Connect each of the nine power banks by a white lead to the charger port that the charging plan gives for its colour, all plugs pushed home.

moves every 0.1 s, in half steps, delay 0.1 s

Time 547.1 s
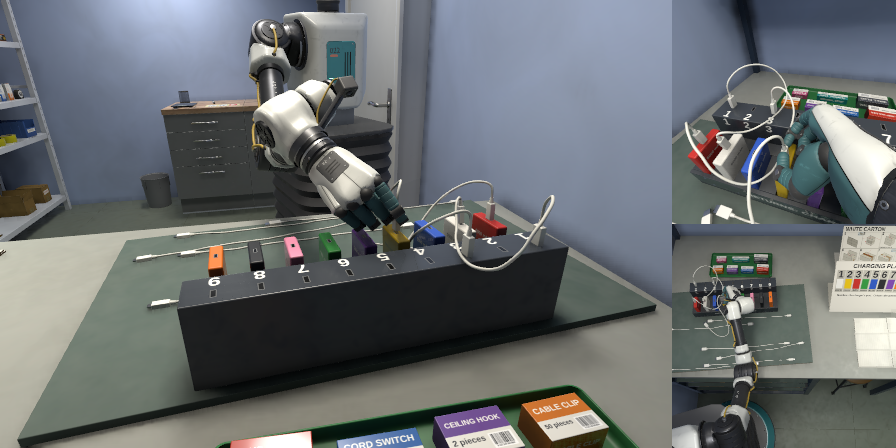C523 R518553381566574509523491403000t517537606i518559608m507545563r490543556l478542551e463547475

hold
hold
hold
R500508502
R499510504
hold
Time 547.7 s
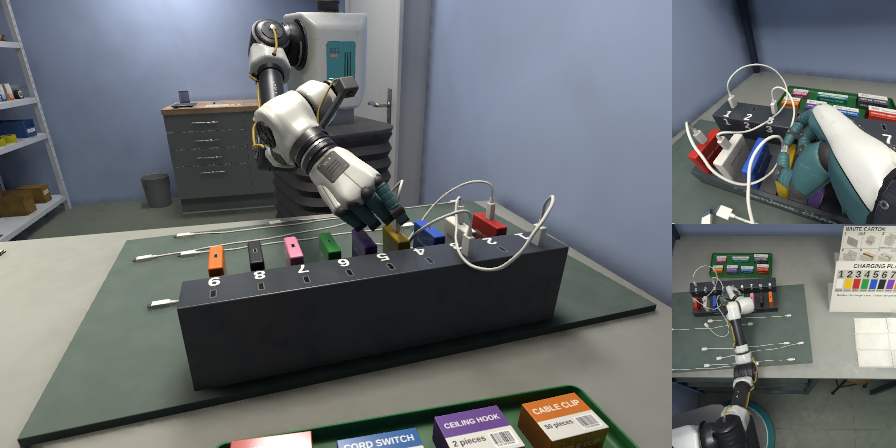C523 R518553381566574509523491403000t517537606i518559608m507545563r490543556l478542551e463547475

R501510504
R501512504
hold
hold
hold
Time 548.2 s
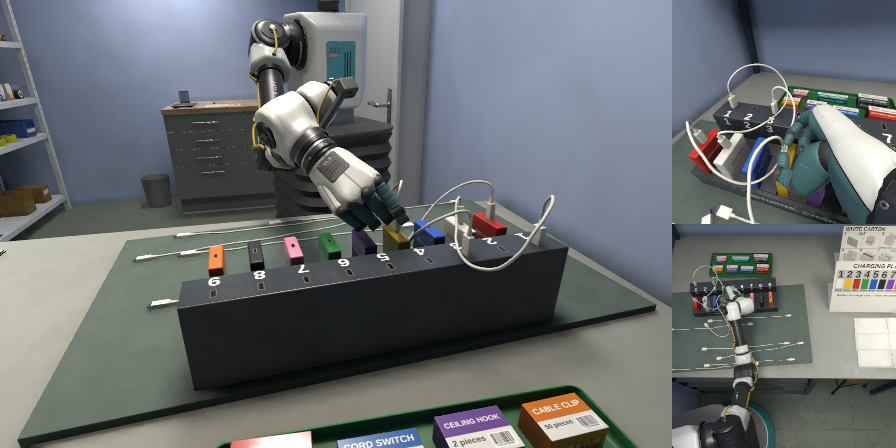C523 R518553382566574508523490403000t517537606i518559608m507545563r490543556l478542551e463547475

R501516504
hold
R501518504
R501516504
hold
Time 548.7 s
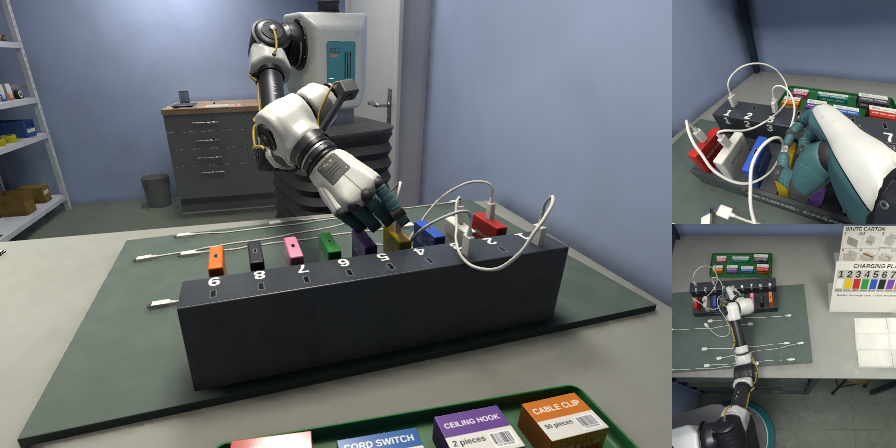C523 R518554382566574508523490403000t517537606i518559608m507545563r490543556l478542551e463548475

R501514504
hold
hold
hold
R500500502
R499504504
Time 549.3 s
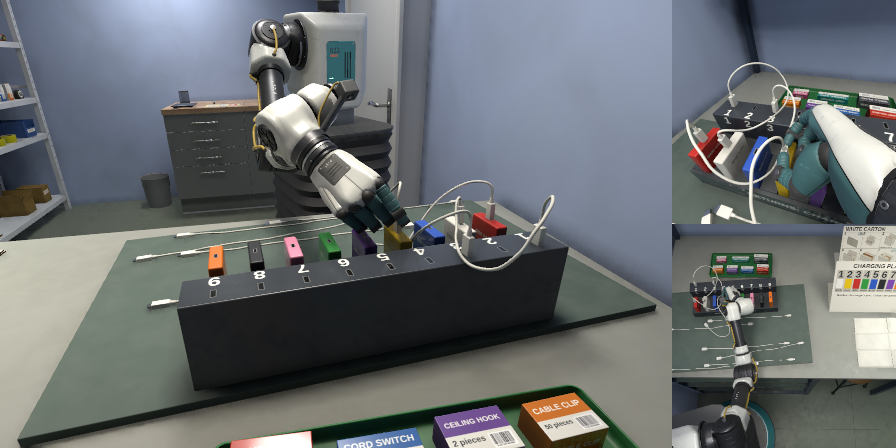C523 R519554382566574508523490403000t517537606i518559608m507545563r490543556l478542551e463547475

R499502504
R501500504t502518488i504483489
R501498504t500506497i501493497
Rt500499500i500501500
Rt500497500i500503500
Rt500494501i499505500
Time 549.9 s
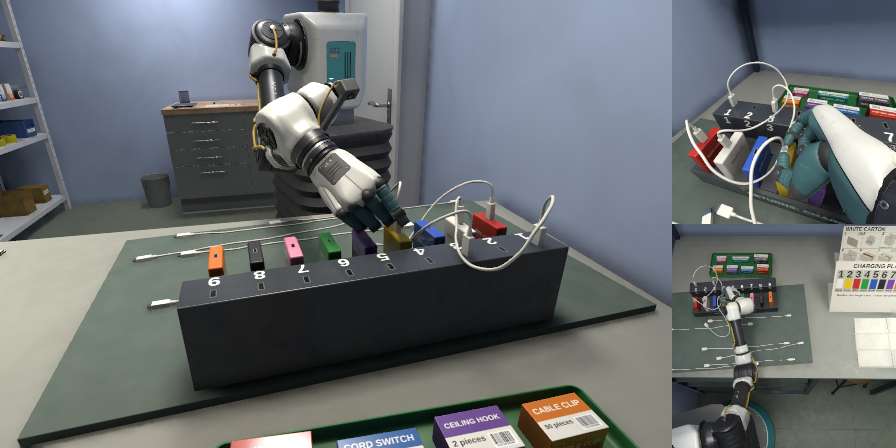C523 R519554382566575509523491403001t517536606i518560608m507545563r490543556l478542551e463547475

Rt500492502i499506500m500499505r500498503l500498504
Rt500495501i499504500m500498507l500499503
Rt501498499i500501499m500499509r500498507l501498506
Ri500499500r500500504
Ri500499500m500501504r500499503l500500503
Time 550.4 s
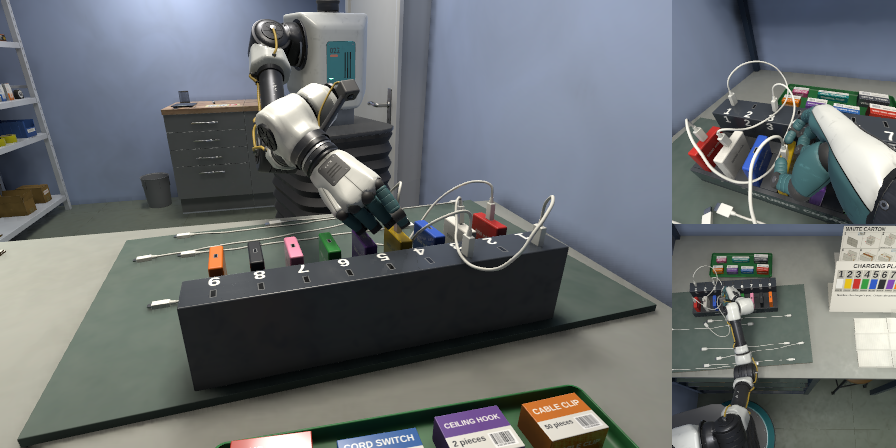C523 R518554382566575509523492403010t517529607i517565608m507543571r490541561l479540556e463548475

Rr500500502l500500502
Rm500500502r500500502l500500502
Rr500500502
Rr500500502
R498490502t500499500i500501500
R493478503
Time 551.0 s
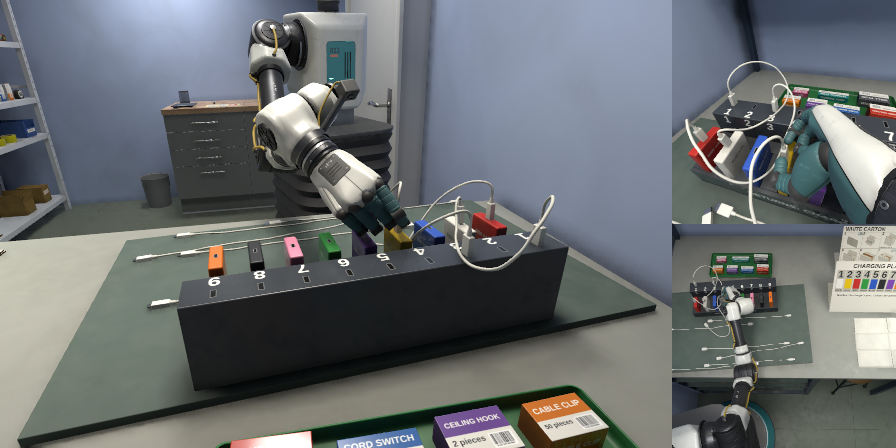C523 R518554382566575509523492403010t518529606i517565608m507543574r490541565l479539559e463547475

R487464502
R484452501498500500500
R479448512499502504500
R475452534502506511500
R472468560507514518500
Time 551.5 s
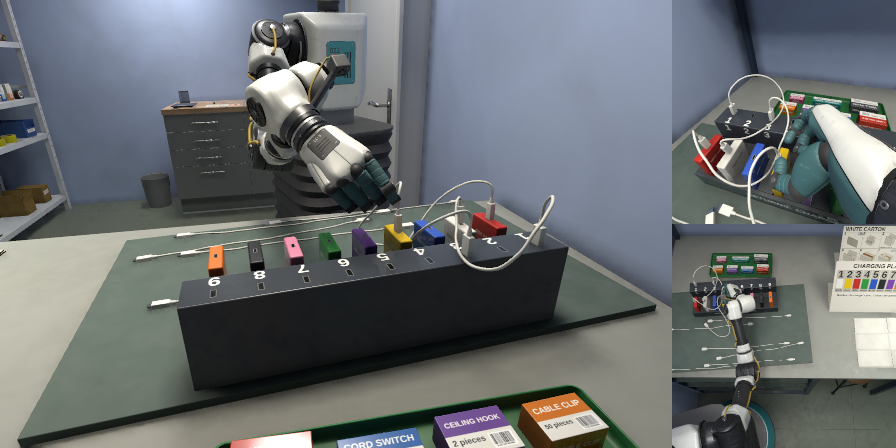C523 R514544384564576508521492403011t518529606i517566608m507543574r490541565l479539559e460546474

R468486582510522522500
R467502591512530525500
R463514589514534523500
R465526581516536521500
R469540569520536522500
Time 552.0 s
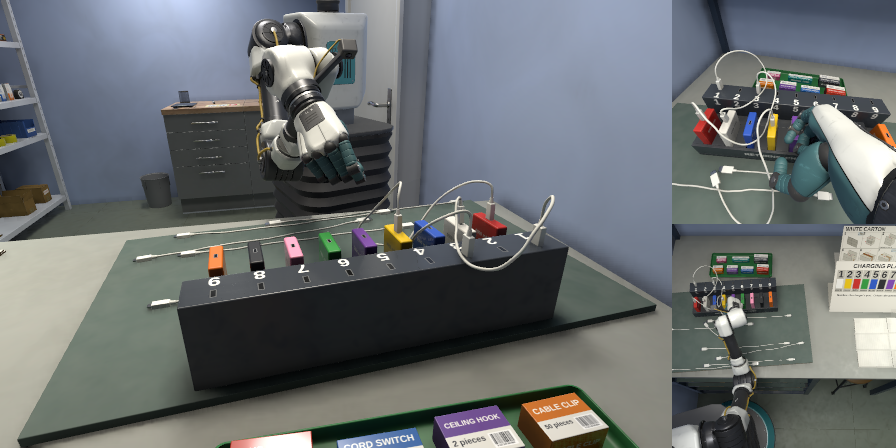C523 R504545404550587502496504400011t518529606i517566608m507543574r490541565l479539559e465557486

R476546561520534522500
R482542552521528520500
R488534544517522515500
R491522535512518510500
R494514523509512508500
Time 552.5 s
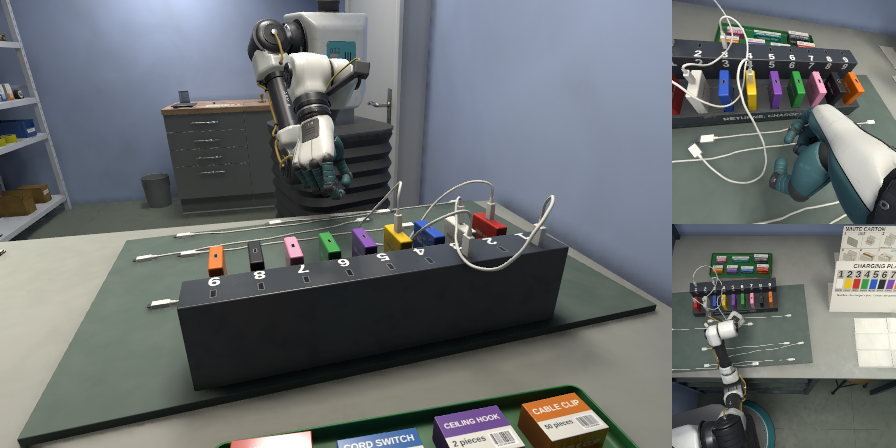C523 R499555416538592505472517406011t518529606i517566608m507543574r490541566l479539559e475560495

hold
R501500504
hold
hold
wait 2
B500500504
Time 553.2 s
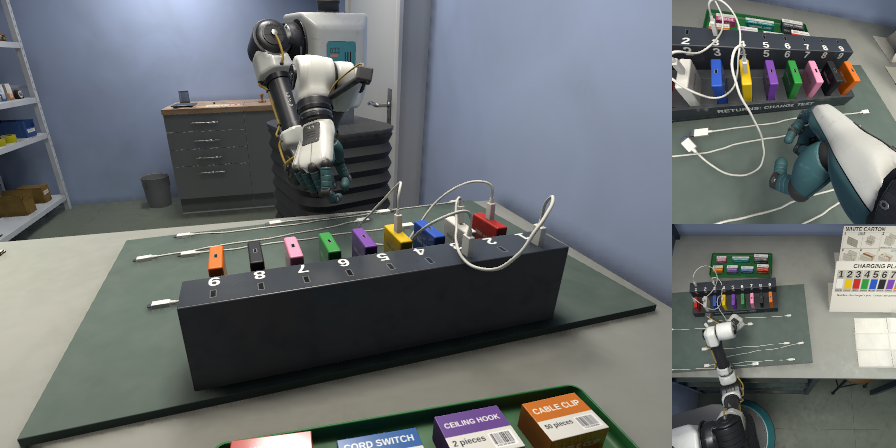C523 R499556417537593506469518407011t518529606i517566608m507543574r490541566l479539559e477560496

B500500515
B500500531
R502496502 B500500546
B500500558
B500500565
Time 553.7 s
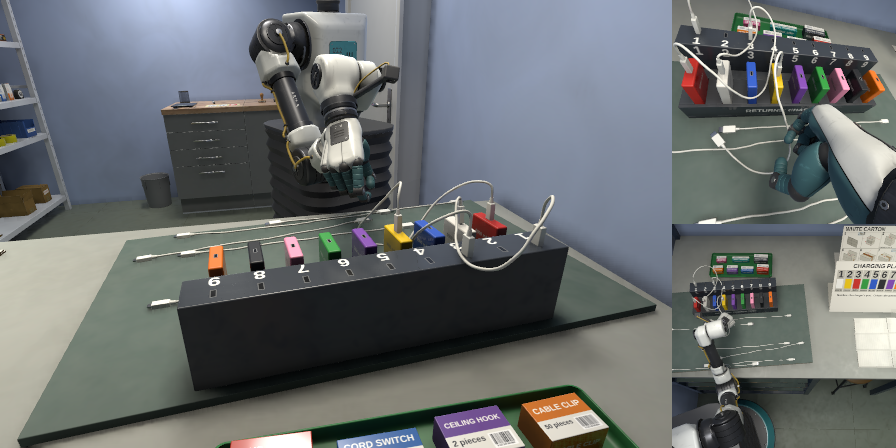C523 R518556419536593511482518403011t518529606i517566608m507543574r490541566l479539559e485560495

B500500568
B500500568
B500500562
B500500554
B500501542
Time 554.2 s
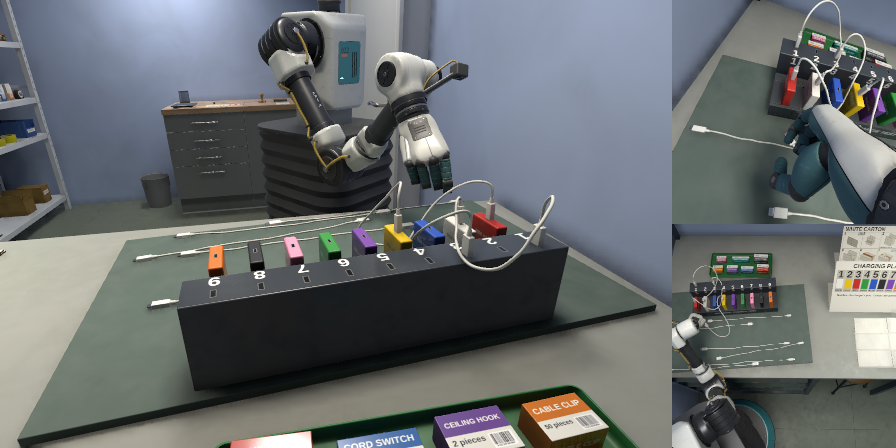C523 R550556430532593519505518402011t518529606i517566608m507543574r490541566l479539559e501560495

B500501528
B500500511
hold
hold
hold
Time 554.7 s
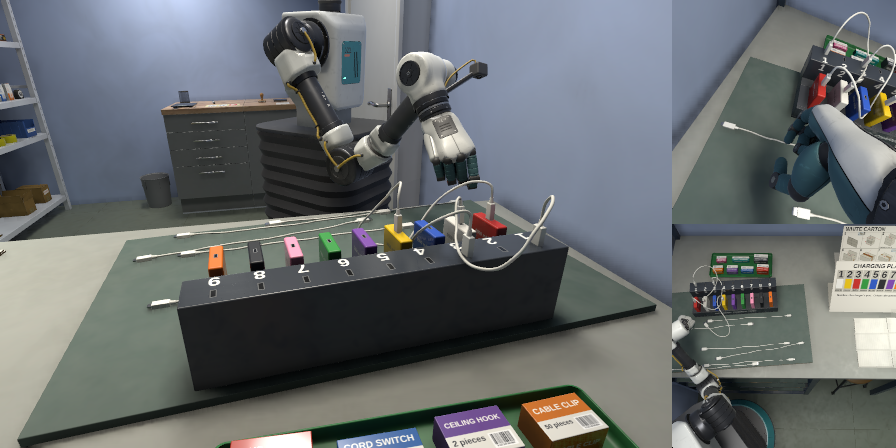C523 R557556433531593521510518402011t518529606i517566608m507543574r490541566l479539559e504560496

hold
hold
R495504495501508504500
R489512484502518509500
R484520475504526513500
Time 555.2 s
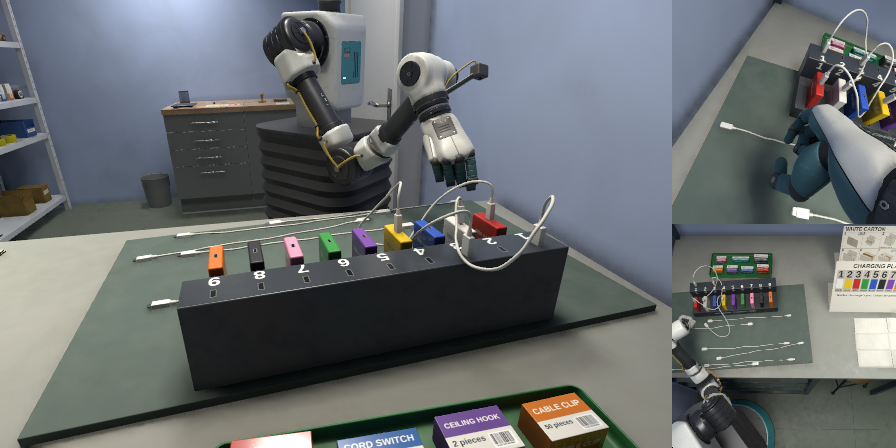C523 R556558431530593520504519402011t518529606i517566608m507543574r490541566l479539559e505560495

R481522470503532515500
R476524467501536518500
R472526464498540520500
R470524466498542522500
R469522468496542522500
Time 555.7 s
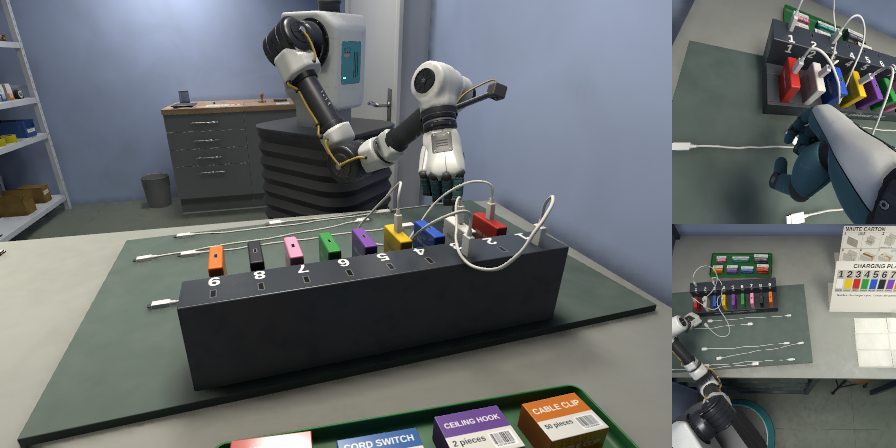C523 R549565422520597513470519406011t518529606i517566608m507543574r490541566l479539559e506558492

R467518469494540521500
R467516471492540523500
R470510476490534521500
R475506481490528519500
R480502486492522513500
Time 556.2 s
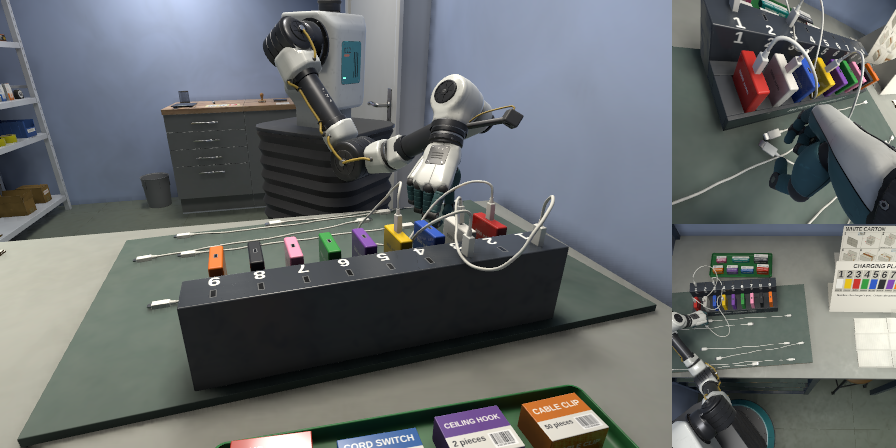C523 R541569414505600503440505420011t518529606i517566608m507543574r490541566l479539559e508555489

R485500491494516509500
R491498496497508506500
hold
hold
hold
R502514502500496500500
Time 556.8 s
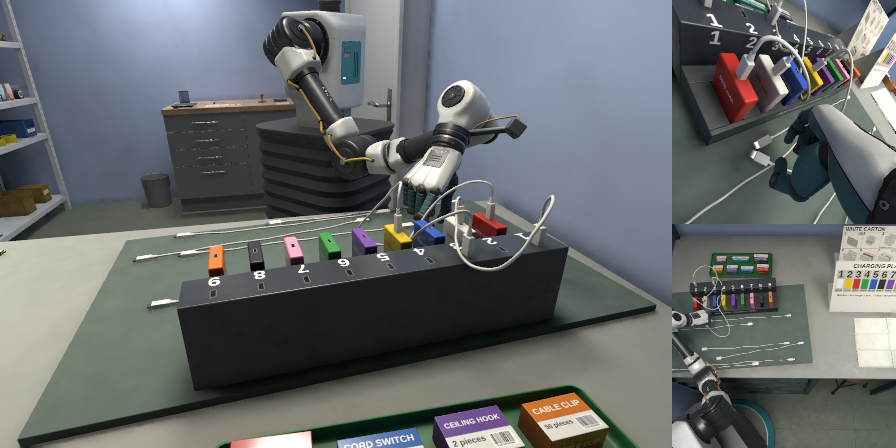C523 R539570413500600500434500425011t518529606i517566608m507543574r490541566l479539559e508554488

R501532504500492500500
R499546504500488500500
R499548504498488500500
R500538502
R499526504500496500500
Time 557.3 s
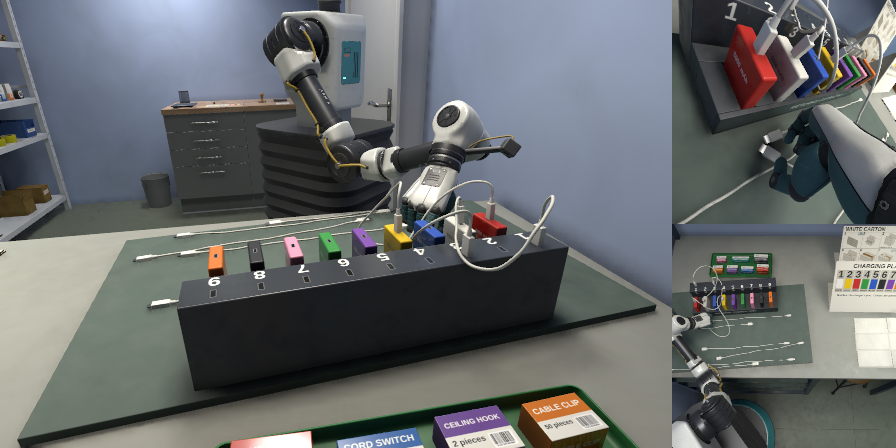C523 R539580413500600500440500420011t518529606i517566608m507543574r490541566l479539559e505558491

R500514502
R500512502
R500508502
R499504504
hold
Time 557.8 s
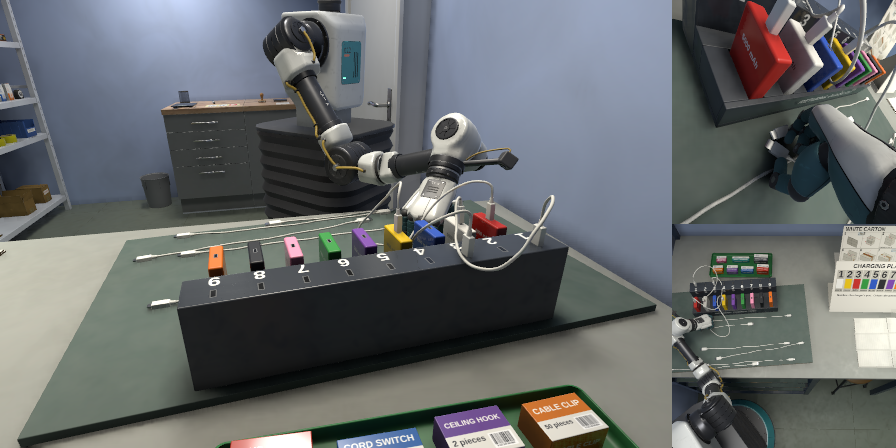C523 R539584413500600500441500419011t518529606i518566608m507543574r490541566l479539559e504559492

hold
hold
Rt500505500i501495500
hold
hold
R502496502i500495500
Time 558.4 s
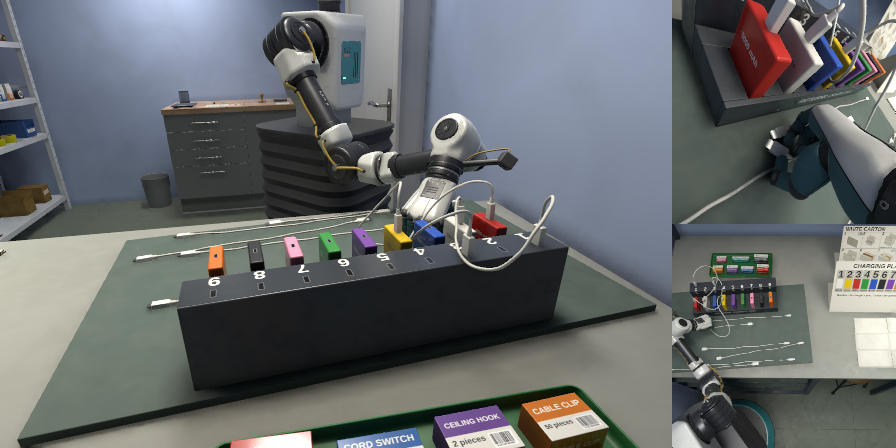C523 R539584413500600500441500419004t518533606i518561608m507543574r490541566l479539559e504559492

Ri500495500
Rt500498500i499500500
Rt500501498i500498498m500500499
Rt500504497i501496497m500500497r500500497l500500498
Rt500505498i501495498
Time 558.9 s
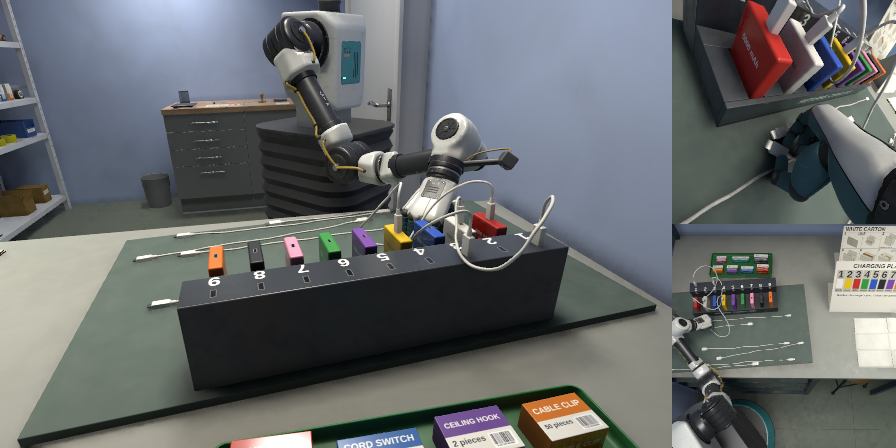C523 R539584413500600500441500419004t518533606i518560607m507543573r490541565l479539559e504559492

R500494502i501494498m500500497l501500497
R500490502t500505498i501493497m500500497r500500497
R500486502t500506497i501492497m500500497l501501498
R500480502t501508496i502492496m500500497r500500497l500500498
R500482502
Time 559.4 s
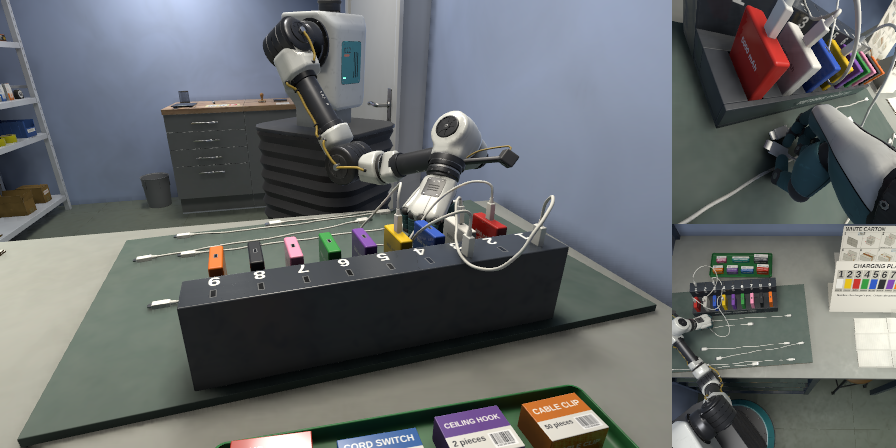C523 R539582413500600500441500419004t518533607i518559608m507543568r490541561l479540555e504559491

R500488502i502491495m500500497r500500497l500500498
hold
Rm500500497r500501498l500501498
hold
R497494504
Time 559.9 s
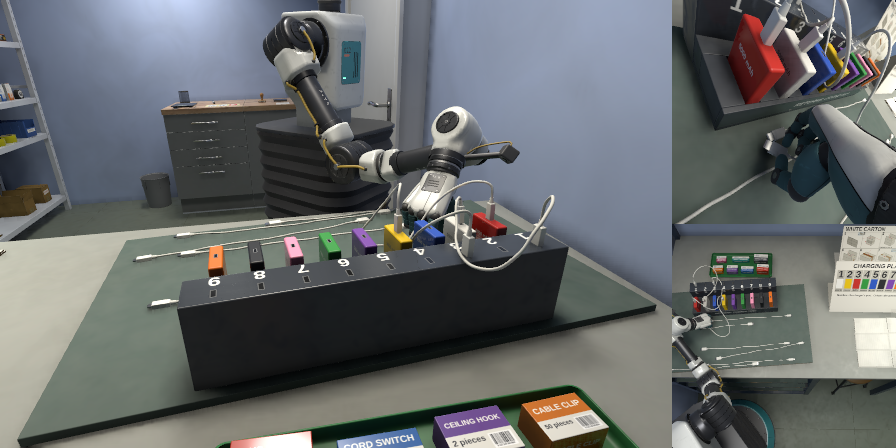C523 R539581413500600500441500419004t518533607i519559608m507543565r491541558l478541552e504558491

R495486505501498506500m500501498r499501499l500501499
R489478506502492513500
R482484509506486523500
R473494513508480534500m500501499r500501499
R469500515511478541500
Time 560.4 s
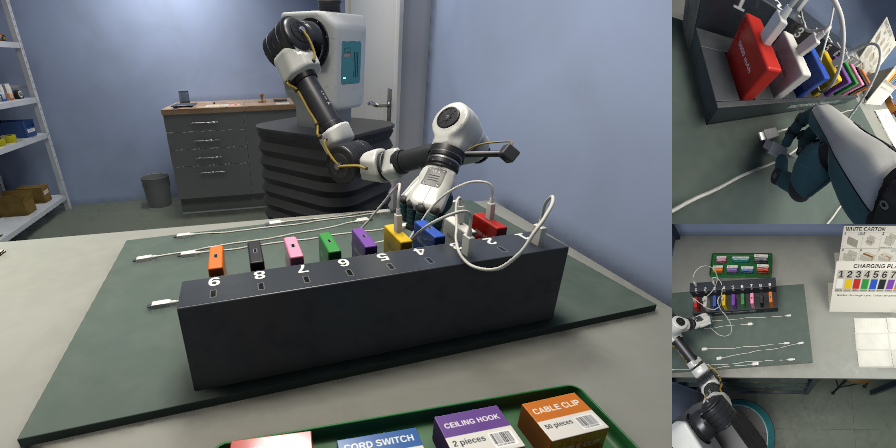C523 R535578414485599503449495414004t518533607i519559608m507545563r490542557l478542552e505558491

R466502516514476545500
R466500518516476546500
R466498518518476546500
R466492518518478546500
R468490518520478546500
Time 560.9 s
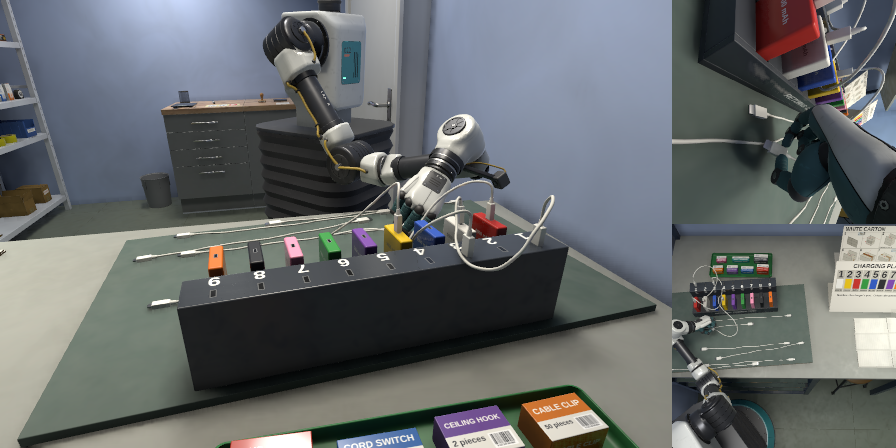C523 R525578418447584509471492405004t518533607i519559608m507545562r490543556l478542551e505559493

R472488519520478546500
R474488520520480544500
R476490520519482538500
R480494519518484526500
R492504513509490496500
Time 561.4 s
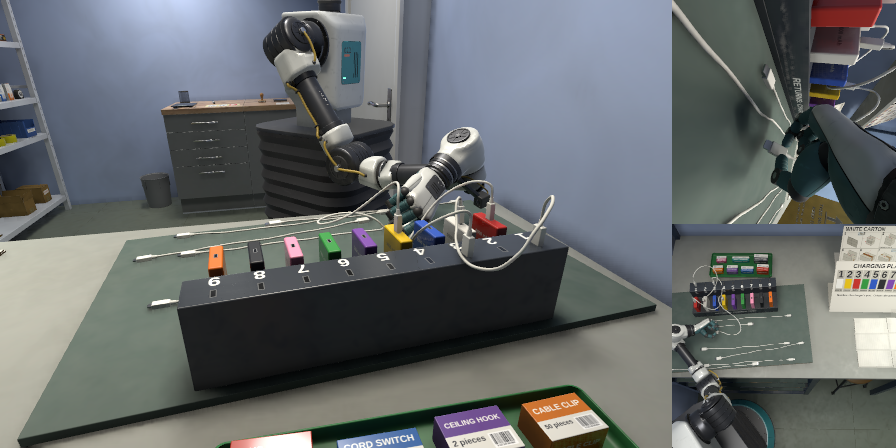C523 R518576422421560510488502401004t518533607i519559608m507545562r490543556l478542551e504561496

R505510507498496467500
R513512507491500450500
R519510508492502446500
R521508510492502446500
R521504508493500448500
